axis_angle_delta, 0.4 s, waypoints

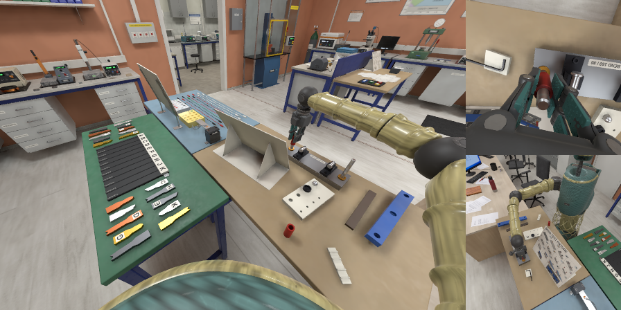R 927 -71 116, 0 0 -100, -66 -75 0, 23. Base. Camera 130 27 612, 72 24 -65, 32 -95 0

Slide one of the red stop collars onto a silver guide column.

position: 0.0 0.0 -2.7; rotation: 0.63 -0.77 -0.09 0.2; gripper: 0.0
base: 0.0 0.0 0.0
